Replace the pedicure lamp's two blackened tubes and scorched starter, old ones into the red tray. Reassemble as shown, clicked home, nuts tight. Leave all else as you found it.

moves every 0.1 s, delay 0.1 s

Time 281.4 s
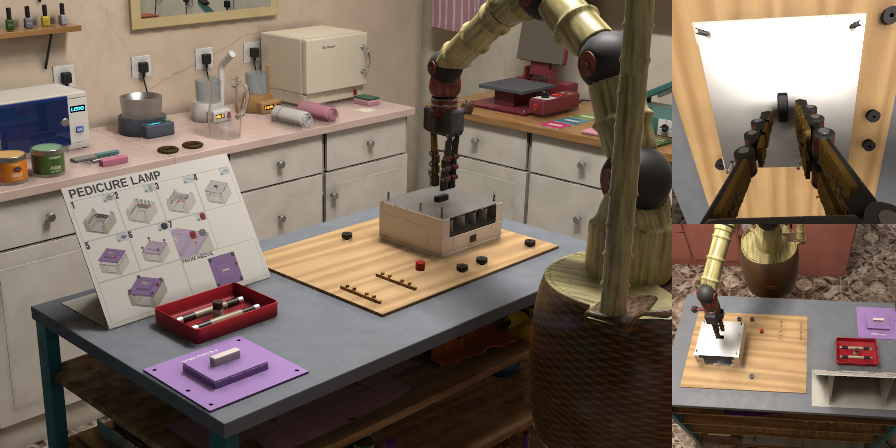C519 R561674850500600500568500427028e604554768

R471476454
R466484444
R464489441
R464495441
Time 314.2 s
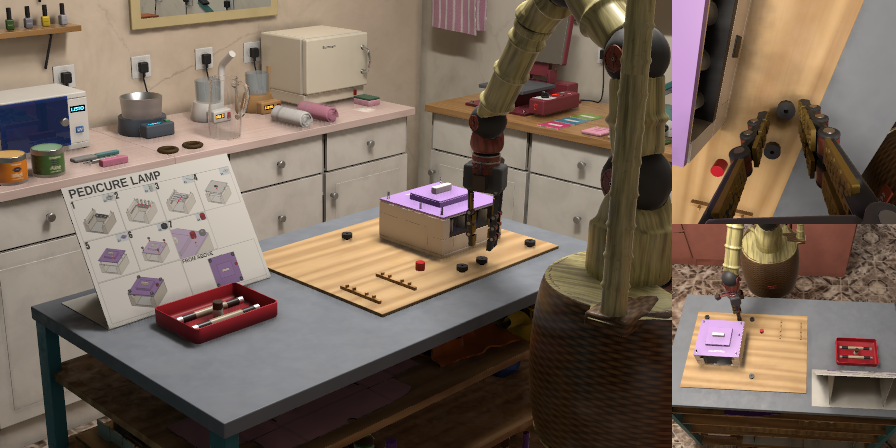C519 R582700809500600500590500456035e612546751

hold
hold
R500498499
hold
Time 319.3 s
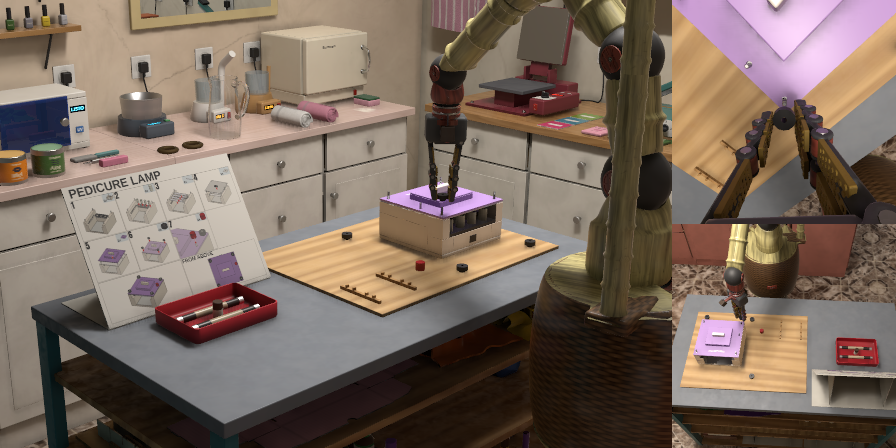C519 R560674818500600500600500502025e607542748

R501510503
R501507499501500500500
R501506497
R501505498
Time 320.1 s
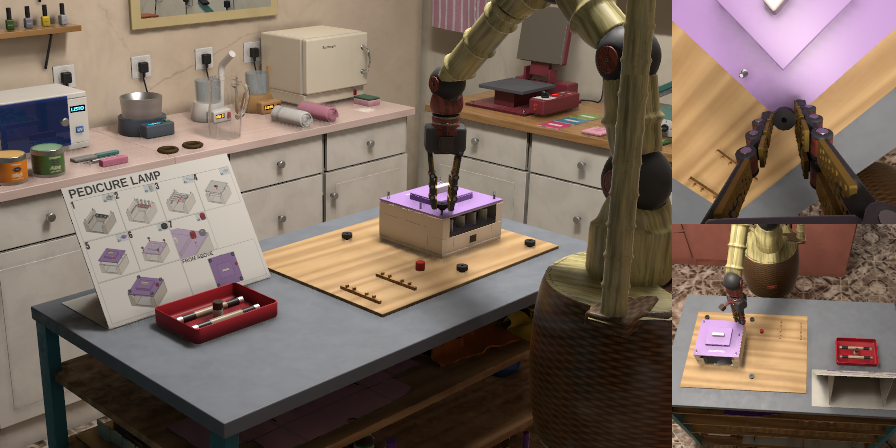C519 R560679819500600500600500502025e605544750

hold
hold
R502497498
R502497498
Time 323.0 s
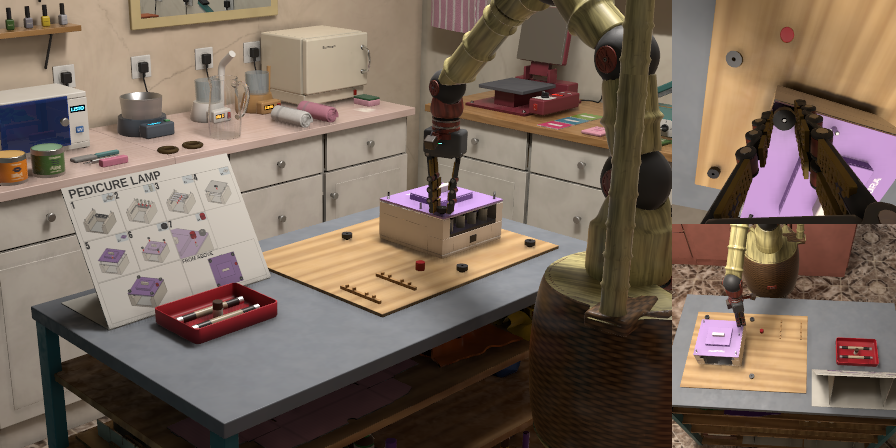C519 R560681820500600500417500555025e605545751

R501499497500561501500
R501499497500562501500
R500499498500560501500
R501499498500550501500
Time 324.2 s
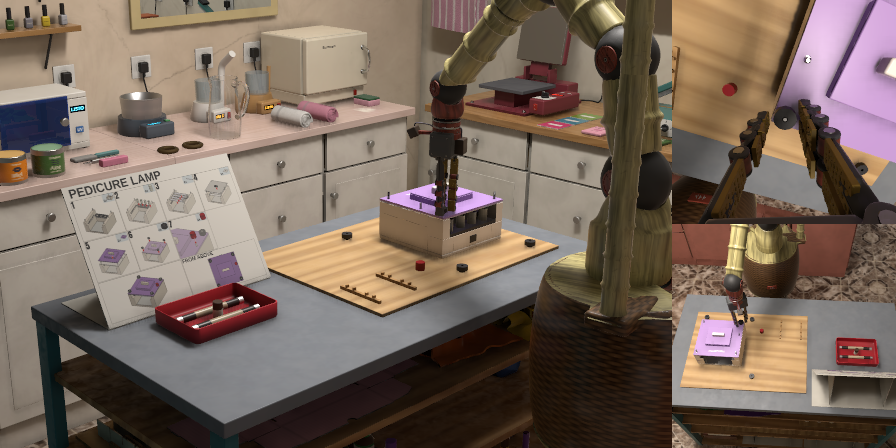C519 R560681819500600500541500591035e605545751

hold
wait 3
R500499499
hold
hold
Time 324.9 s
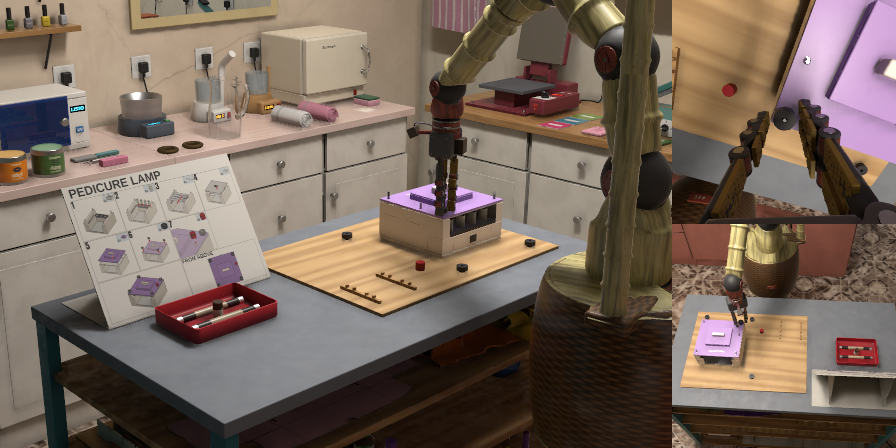C519 R560682819500600500541500591035e605545751

hold
R501499499500488500500
R501499499500474500500
R500499499501458500500
R500498499501447500500
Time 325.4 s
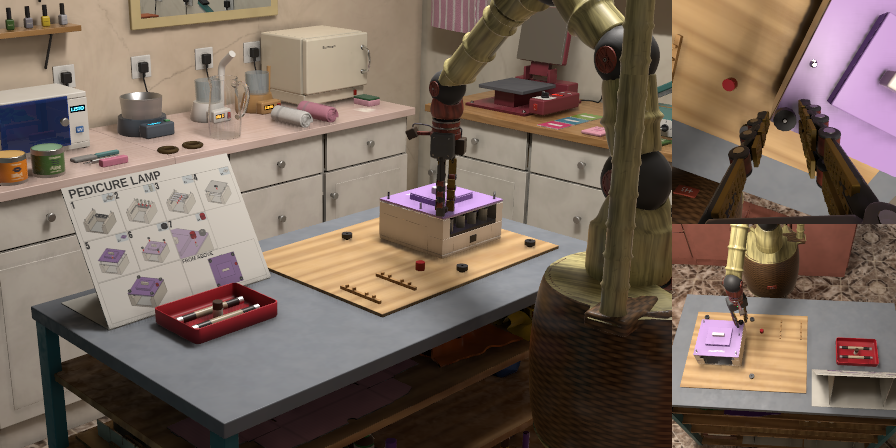C519 R560682819500600500525501597035e605545751

R501498499500441500500
R501498499500439499500
R501499499500439499500
R500499499501439500500
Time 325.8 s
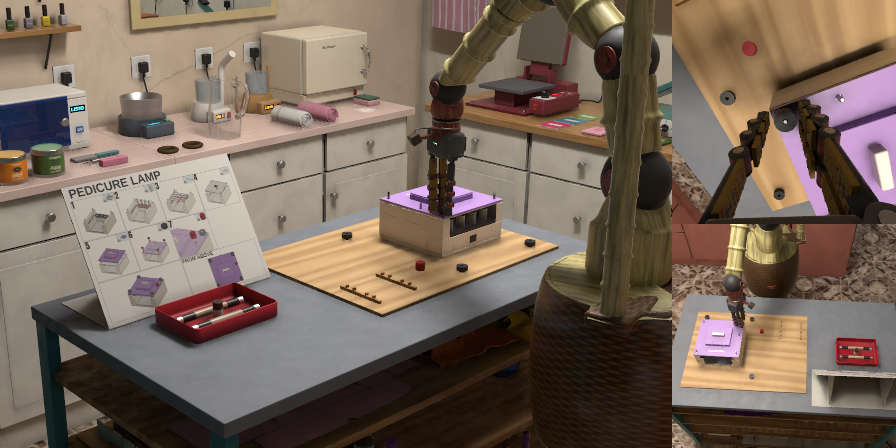C519 R560682819500600500440500580035e605545751

R500499499500439500500
R501498499500439500500
R501498499500439499500
R501498499501439499500
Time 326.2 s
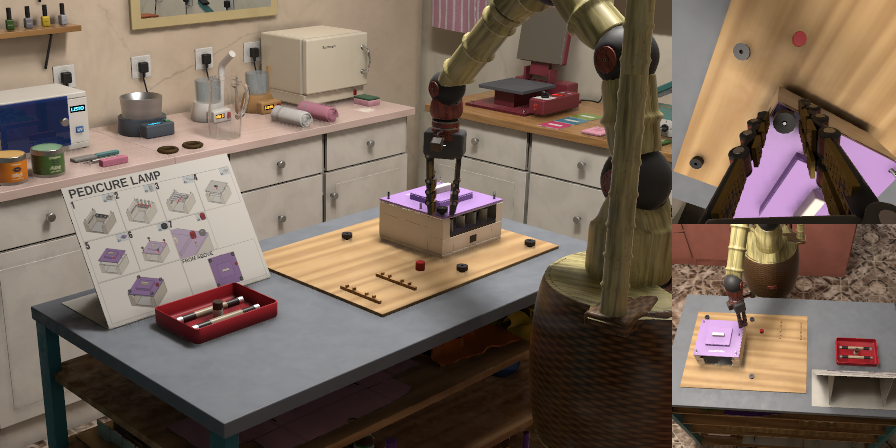C519 R560682819500600499402500518035e605545751

R500499499501439500500
R500499499500439500500
R501498499500439500500
R501498499501439499500
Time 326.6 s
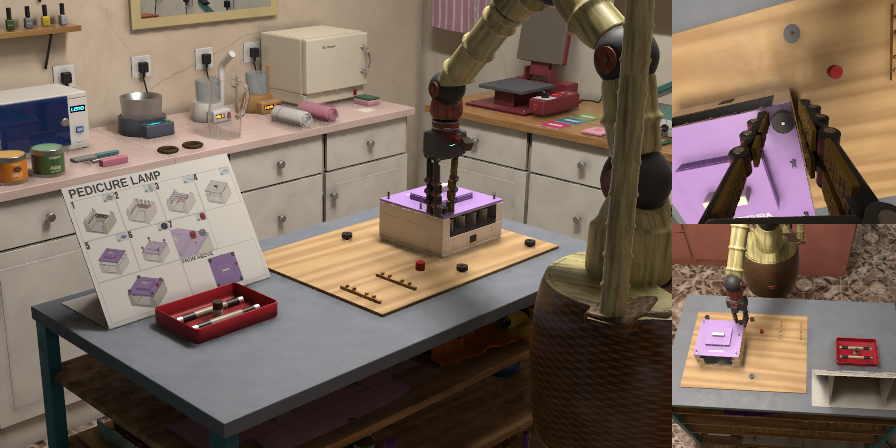C519 R560682819500600500422500437035e605545751

R501498499501439499500
R500499499500439499500
R500499499500439500500
R501499499500439500500
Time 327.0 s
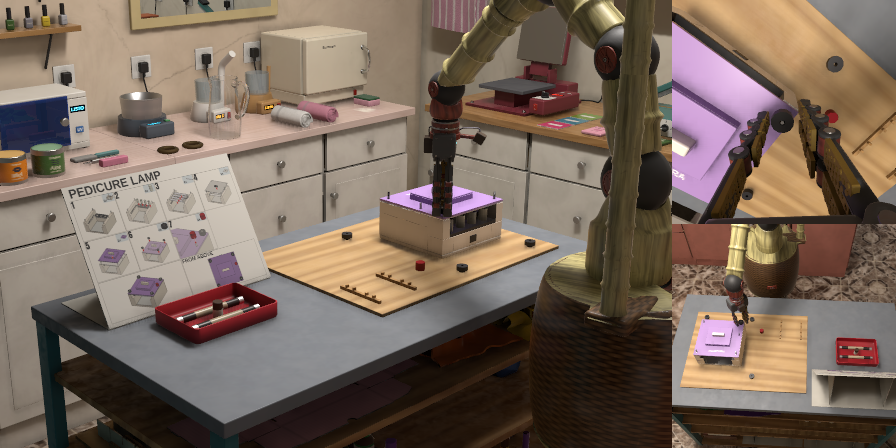C519 R560682819501600500508500400035e605545751

R501498499501440500500
R501498499501440500500
R500498499500439500500
R501499499500441499500
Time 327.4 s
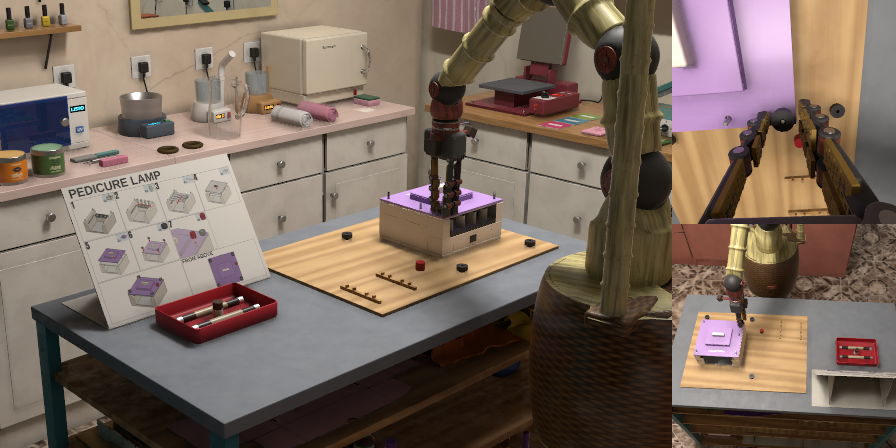C519 R560682819500600500573500432035e605545751

R500499500501451499500
R501499499501464500483
R501498499500480500500
hold
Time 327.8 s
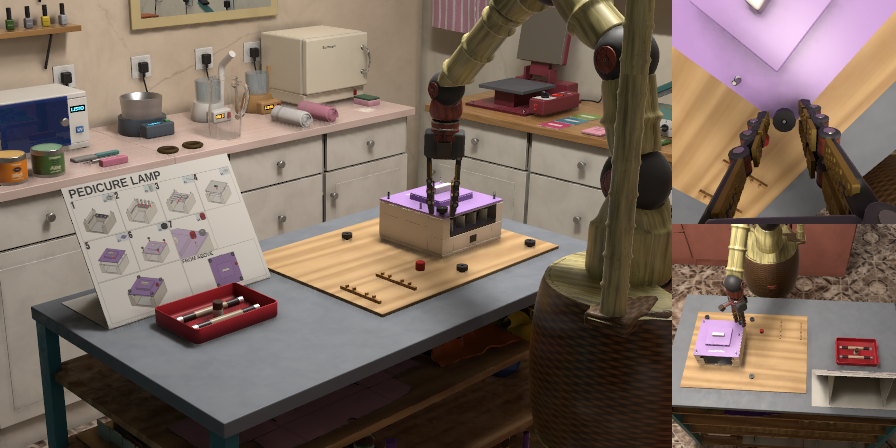C519 R560682819500600500600500495035e605545751

R500498499500499500500
hold
hold
hold
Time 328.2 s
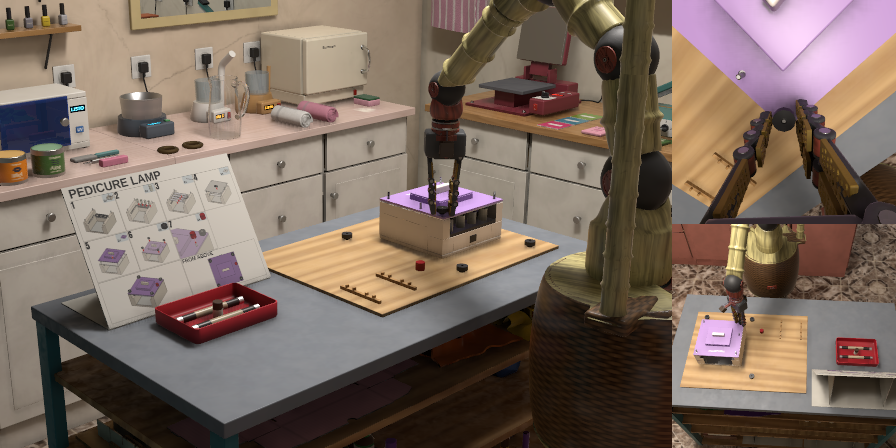C519 R560682819500600500600500502026e605545751

hold
R501498499500502500500
R501498499500512500500
R501498499500525501500
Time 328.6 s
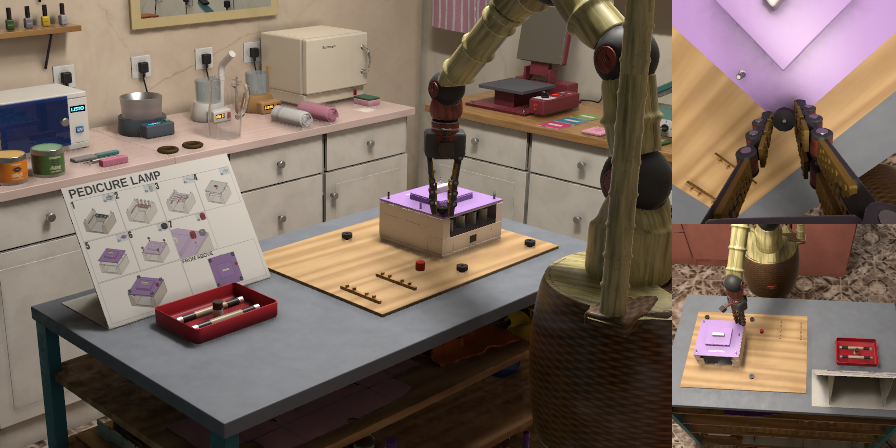C519 R560682819500600500600500501025e605545751

R501498499500541501500
R501498499500553501500
R501498499500560501500
R502498499500561501500
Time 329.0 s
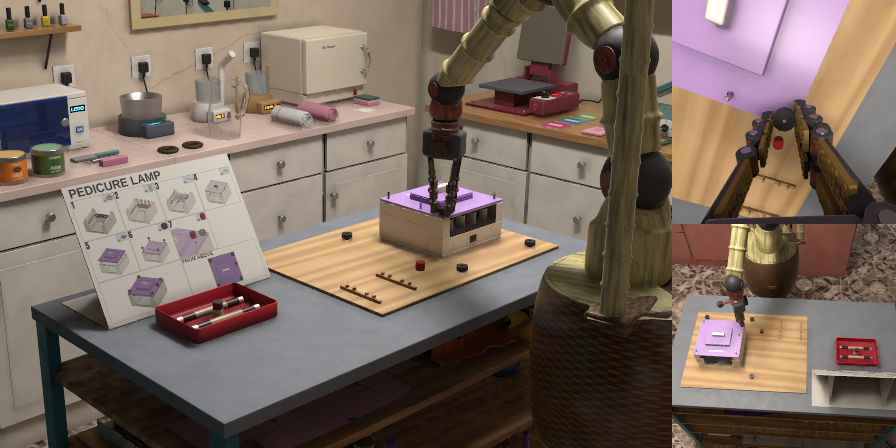C519 R559682819500600500587500451025e605545751

R502498498500561501500
R502498498500561501500
R502498498500562501500
R502499497500562501500
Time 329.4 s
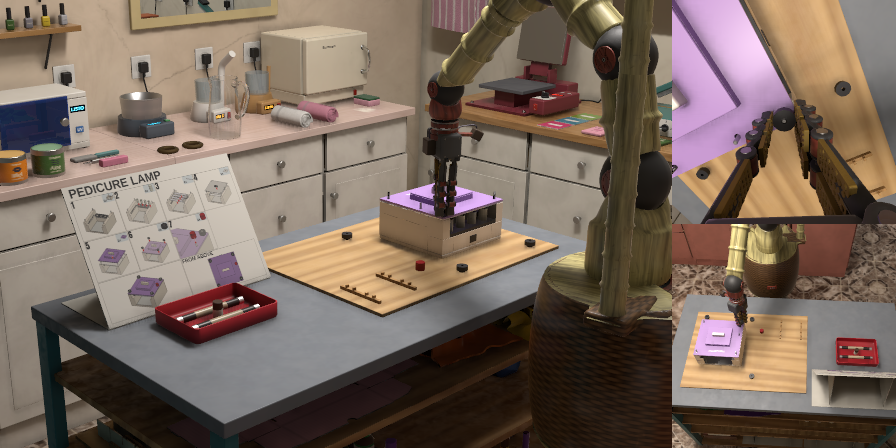C519 R559682819500600500520500402025e605545751

R502499497499561501500
R502499497499561501500
R502499497499561500500
R502499496499561500500
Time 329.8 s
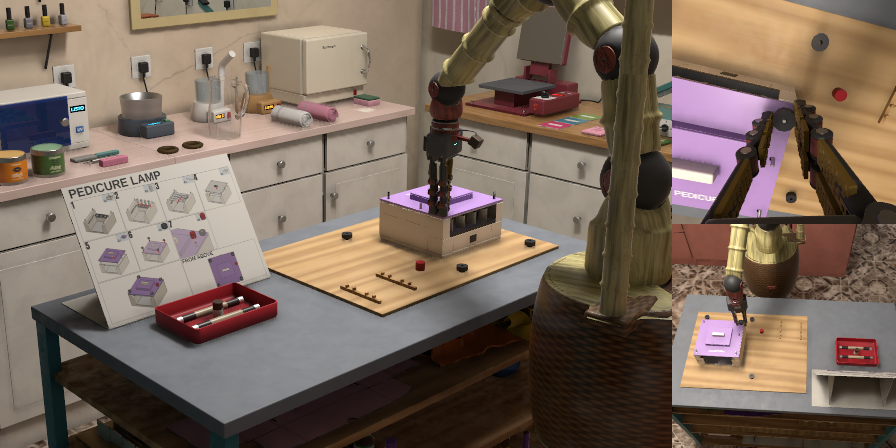C519 R560682820500600501431500428025e605545751

R501499496499561501500
R501499496499562501500
R501499496499562501500
R500499496499561501500
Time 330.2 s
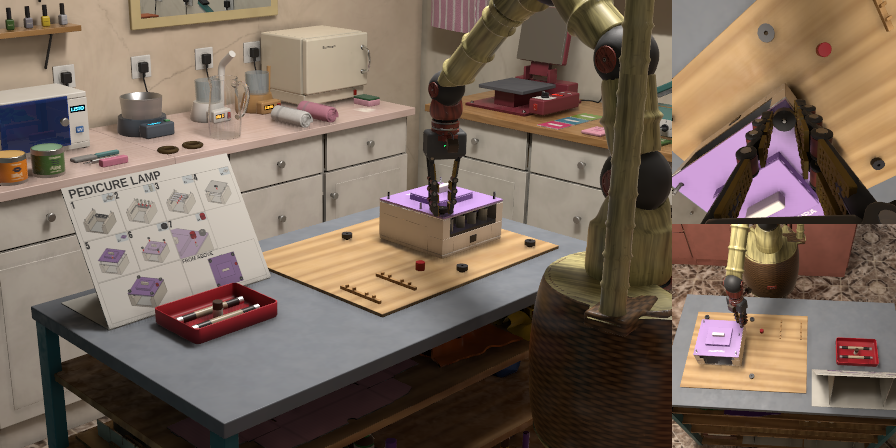C519 R560682820500600501400500494025e605545751

R500499496499561501500
R500498497499561502500
R500498497499561502500
R500498497500561501500
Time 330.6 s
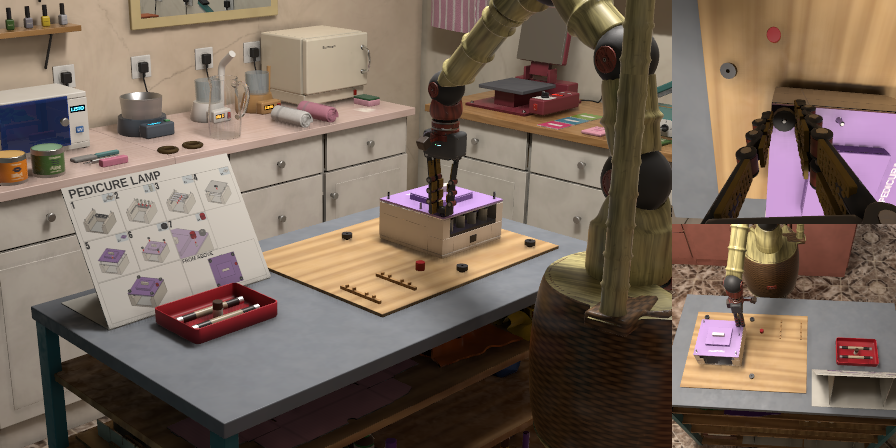C519 R560682819501600500430500572025e605545751

R499498497500562501500
R499498497500560501500
R499498498500549501500
R499498498500536501510
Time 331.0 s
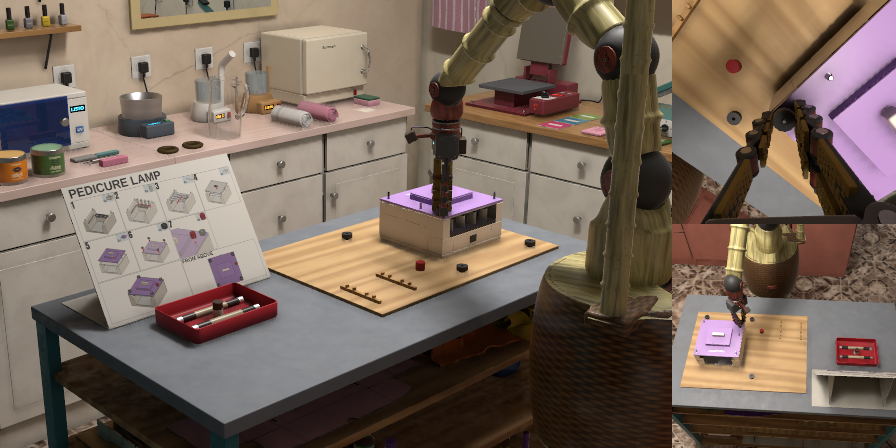C519 R560682819500600500517500598025e605545751

R500498498500520501500
R500498498500508501500
hold
hold
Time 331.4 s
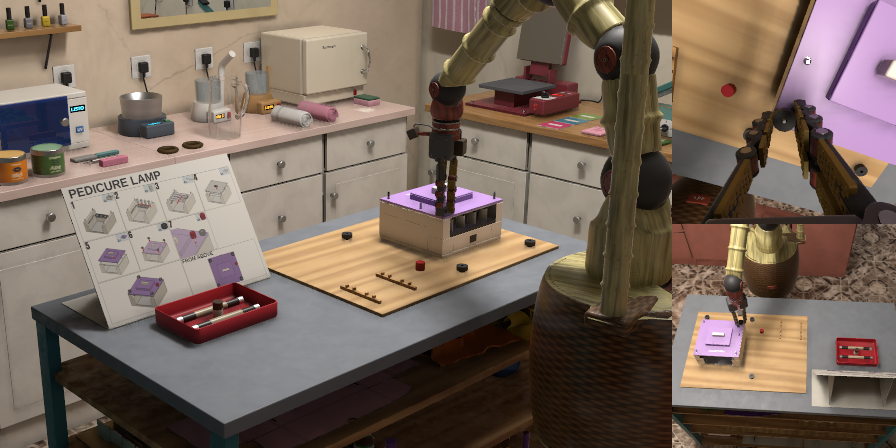C519 R560682819500600500541500591026e605545751

hold
hold
hold
R500499499500488500500
R500499499500474499500
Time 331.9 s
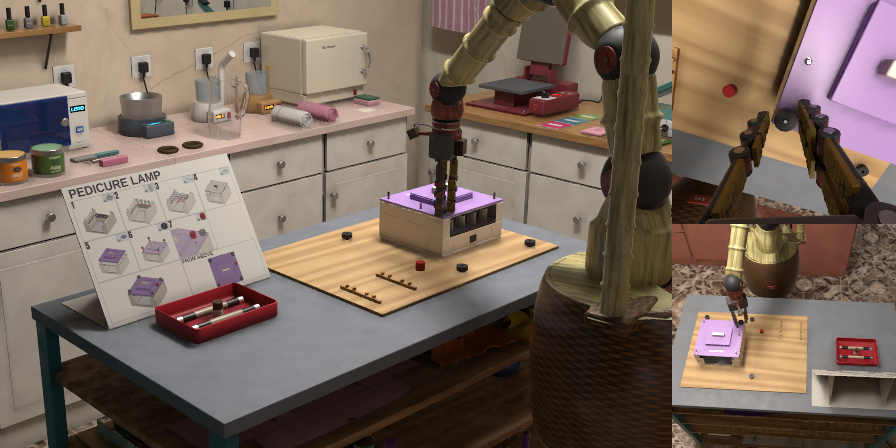C519 R560682819499600500540500592035e605545751

R500498499501458499500
R501498499501447500500
R501498499500441500500
R501498499500439500500
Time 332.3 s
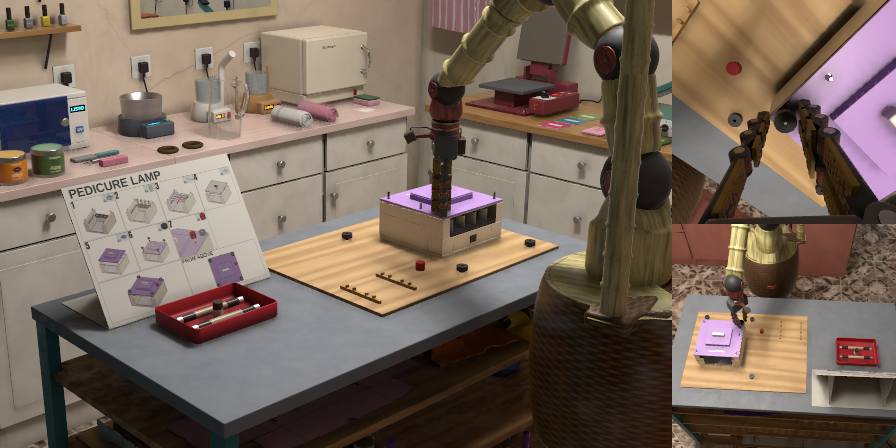C519 R560682819500600500479500598035e605545751

R500498500500439499500
R501498499500439499500
R501499499500439500500
R501498499500439500500
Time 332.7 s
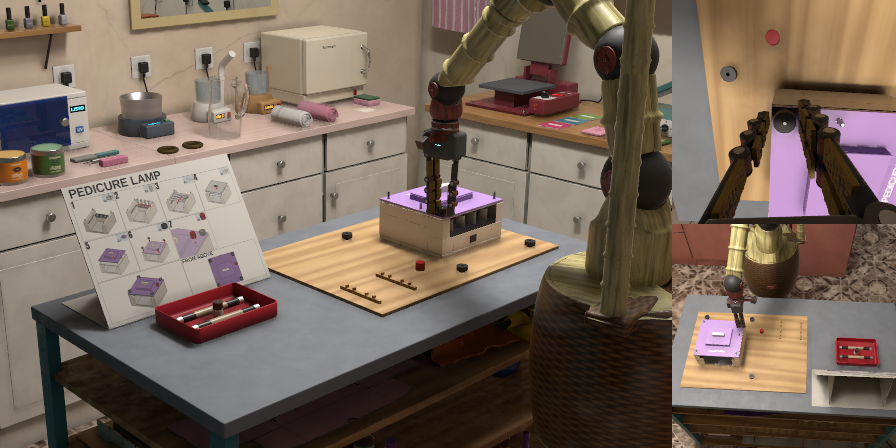C519 R560682819500600500418501557035e605545751

R501498499501439500500
R500498499501439500500
R501499499500439499500
R501499499500439499500
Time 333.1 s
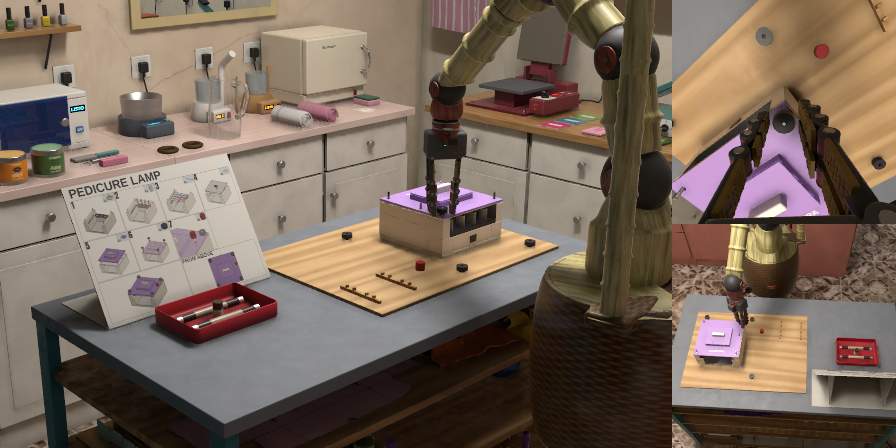C519 R560682819500600500406500465035e605545751

R500498499501439500500
R500498499501439500500
R501498499501439500500
R501499499500439499500
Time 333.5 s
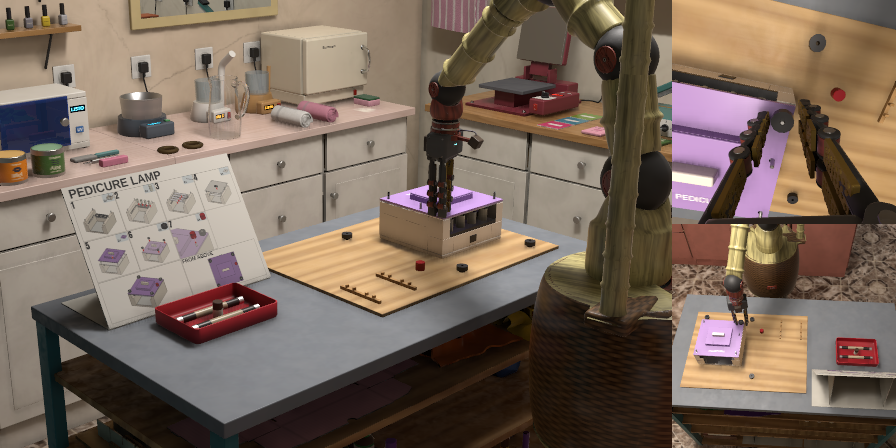C519 R560682819500600500465500406035e605545751

R501498500500439499500
R500498500500439499500
R500498499501439500500
R501498498501439500500
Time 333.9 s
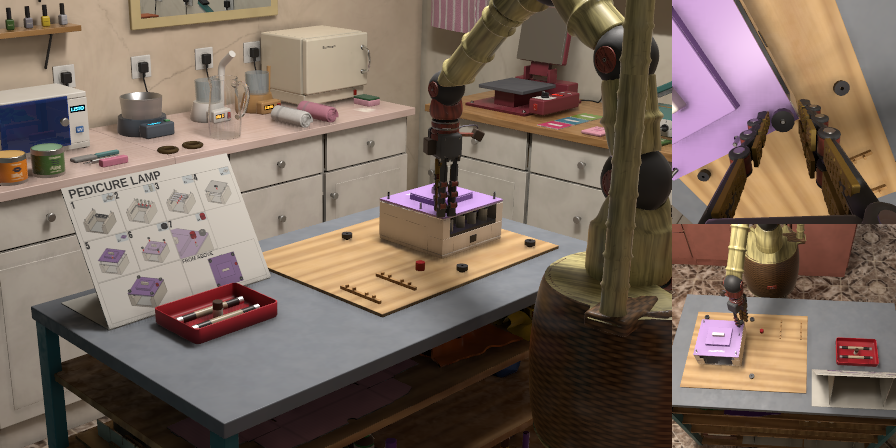C519 R560682819501600500548499413035e605545751

R501498499500440500500
R501498499500442499500
R500499499500451500500
R500499499501463500483
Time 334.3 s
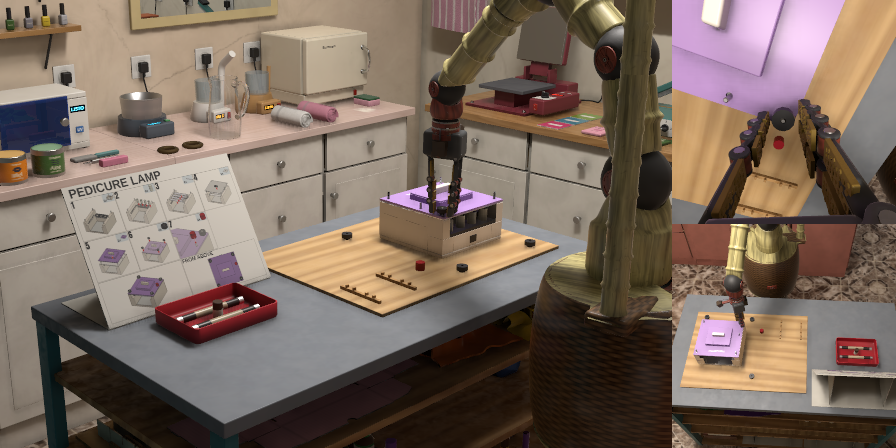C519 R560682819500600500597500477035e605545751

R501498499500480500500
R501498499500493500500
hold
hold
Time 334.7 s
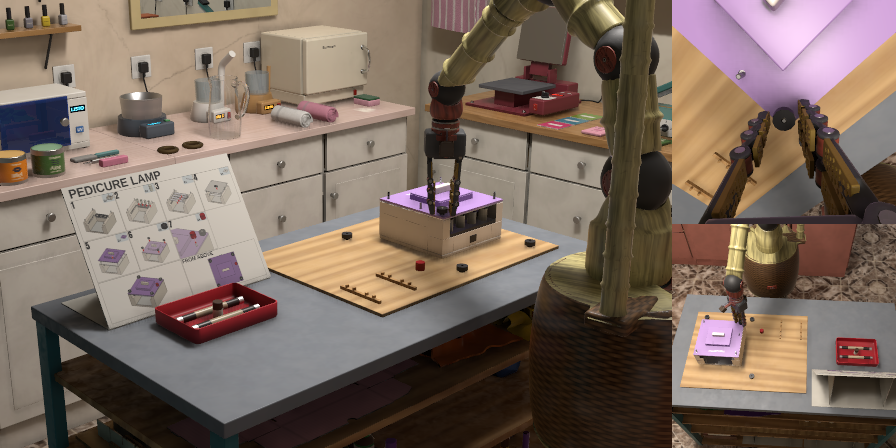C519 R560682819500600500600500502028e605545751

hold
hold
hold
R501498499500502500504
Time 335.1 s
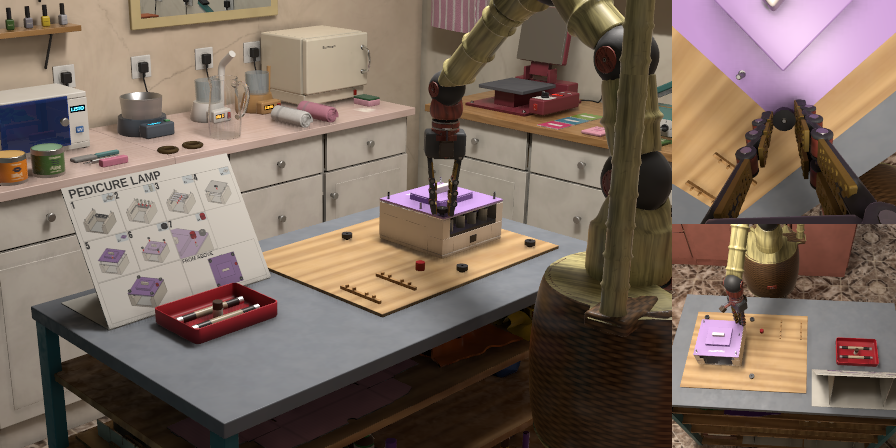C519 R560682819500600500600500501025e605545751

R501498499500512500500
R501498499500525500500
R501498499500541500500
R501498499500553500500
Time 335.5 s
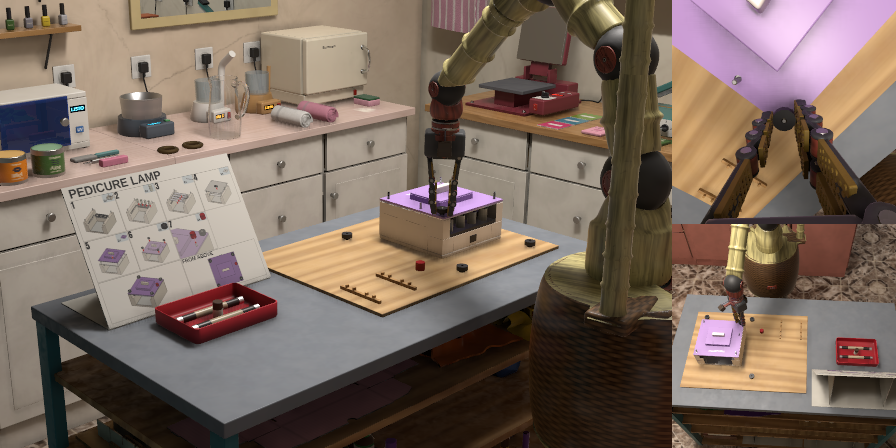C519 R560682819500600500598500478025e605545751

R501498499500559501500
R502498499500561501500
R502499499500561501500
R502499498500561501500
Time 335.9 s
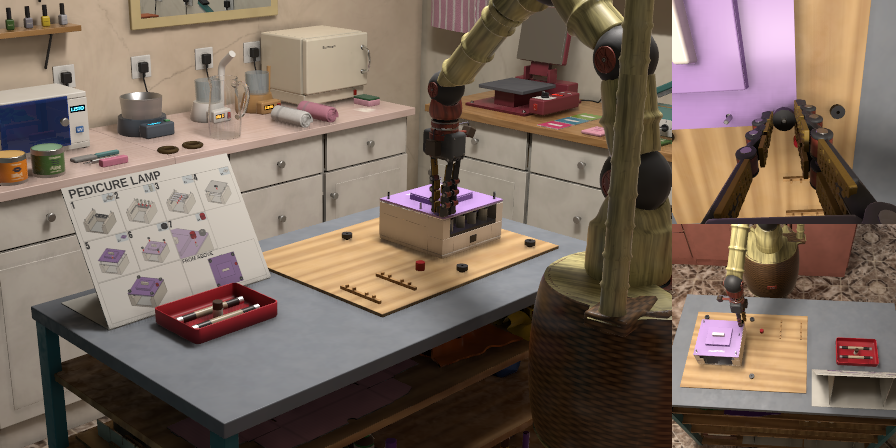C519 R559682819500600500559500419025e605545751

R502499498500561501500
R502498498500561501500
R502499497499561500500
R502499497499561500500
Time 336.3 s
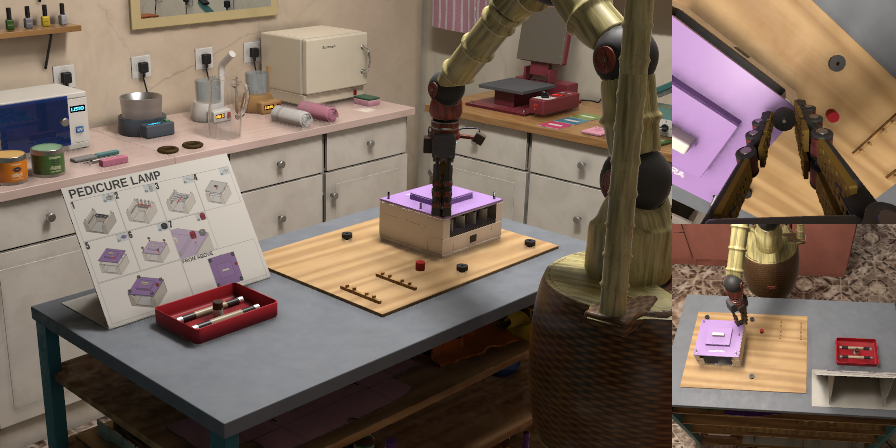C519 R559682819500600500467500406025e605545751

R502499497499561500500
R502499497499561501500
R501499496499561501500
R501499496499561501500
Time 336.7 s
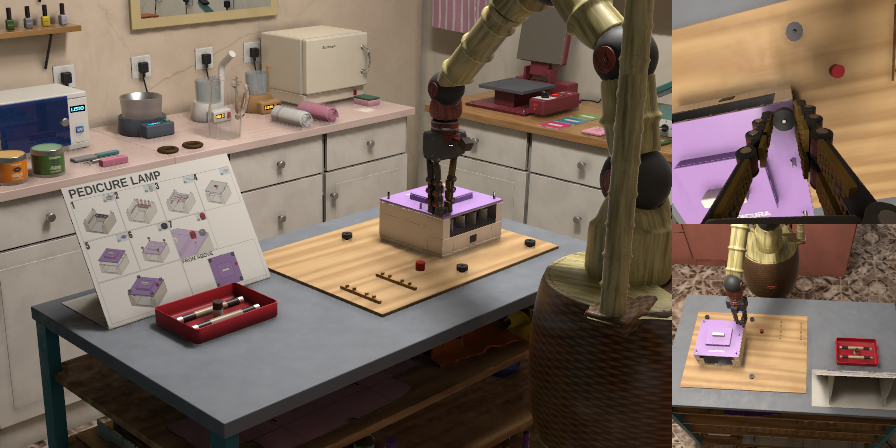C519 R560682820500600500407500463025e605545751

R501498496499561501500
R500498496499561501500
R500498496499561501500
R500498497499561501500
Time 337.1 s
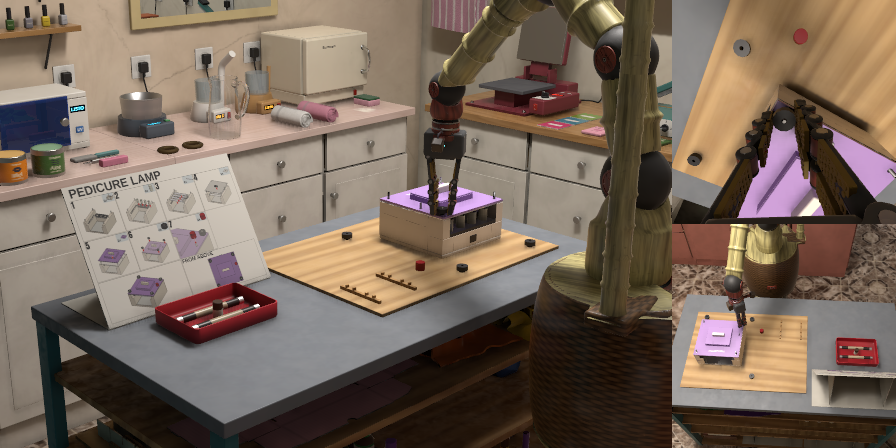C519 R560682820500600500407500536025e605545751

R500498497499561501500
R500498497500561501500
R499498497500561501500
R499498497500559501500
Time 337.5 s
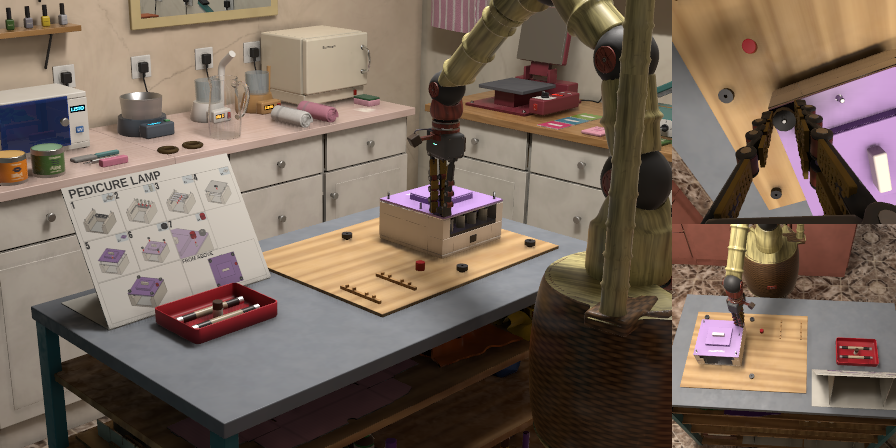C519 R560682819500600500467500594025e605545751

R499498498500549501500
R499498498500537501510
R499498498500520501500
R500498498500508501500
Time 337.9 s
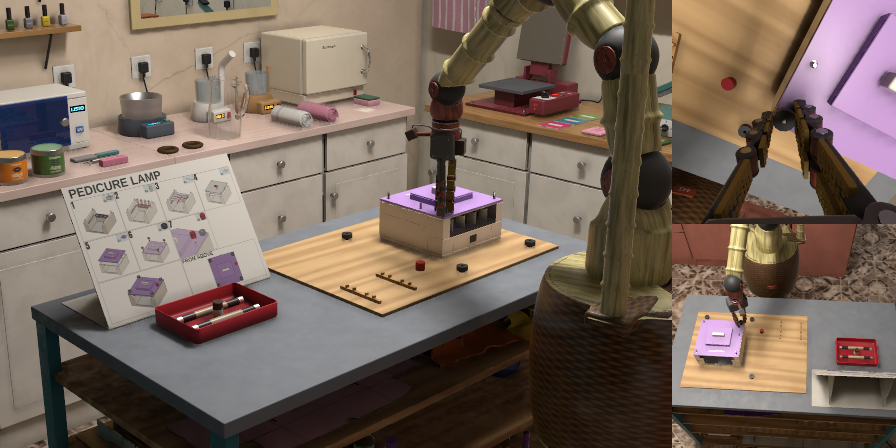C519 R560682819500600500535500594025e605545751

hold
hold
hold
hold
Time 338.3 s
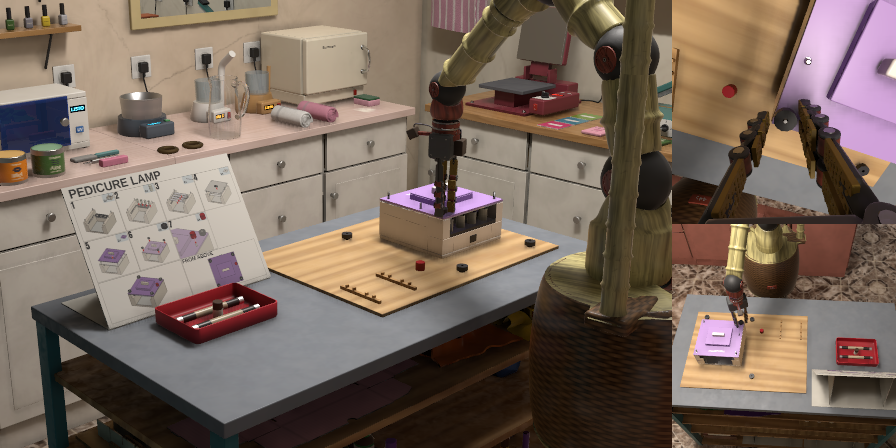C519 R560682819500600500542500591035e605545751

hold
R500499499500488500500
R500499499501474500500
R500498499501458499500
R501498499500446499500
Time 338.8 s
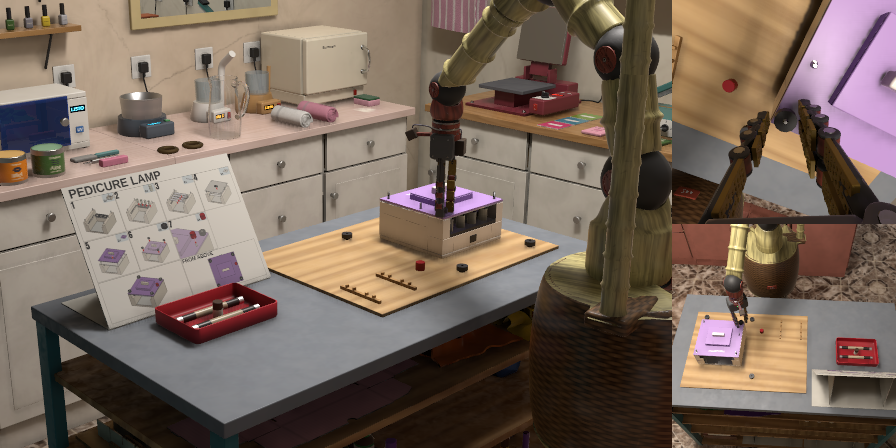C519 R560682819500600500526500597035e605545751

R501498499500440499500
R501499500500439500500
R501498499500439500500
R501498499500439500500
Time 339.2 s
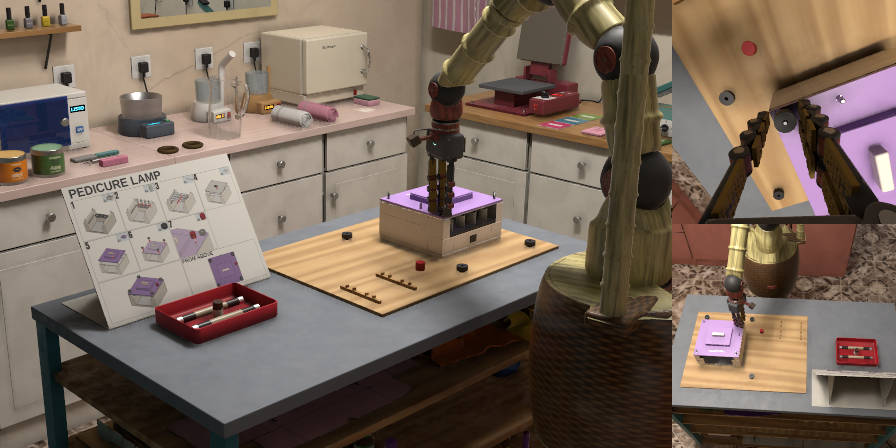C519 R560682819500600500449500586035e605545751

R500498499500439500500
R500498499501439500500
R501498499501439499500
R501498499501439499500
